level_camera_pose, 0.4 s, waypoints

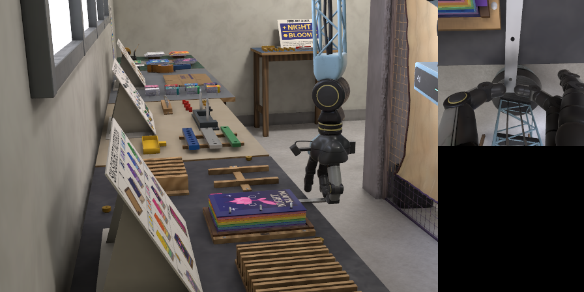R 272 520 1405, 0 100 1, -8 -1 100, 14, tips 0 -21 158, 30 101 173, 0 16 160, -30 105 172. Camera 526, -1 26 97, 100 2 0
R568630601500600501492499600014t500500500i500500500m500500500r500500500

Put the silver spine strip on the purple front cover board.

R570630602500600500492500600000t500505497i500494502m500493497r500494503
